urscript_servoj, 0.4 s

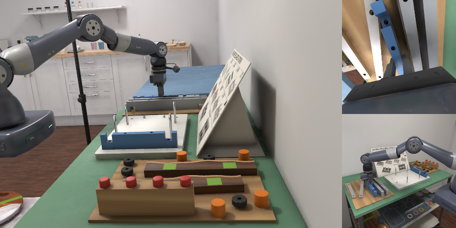R joints -46 76 28 0 76 45, 527 477 42, 0 0 -100, 1 -100 0, 20. Torso joints 509. Base. Camera 736 -913 379, -12 95 -28, 99 10 -7
servoj([-0.7956, 1.3331, 0.4862, -0.0035, 1.3184, 0.7875])
rq_move(210)
set_torso([0.509])
set_base([0.000, 0.000, 0.0000])

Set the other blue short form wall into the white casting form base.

servoj([-0.7856, 1.2414, 0.5313, -0.0036, 1.3646, 0.7777])
rq_move(255)
set_base([0.000, 0.000, -0.0001])
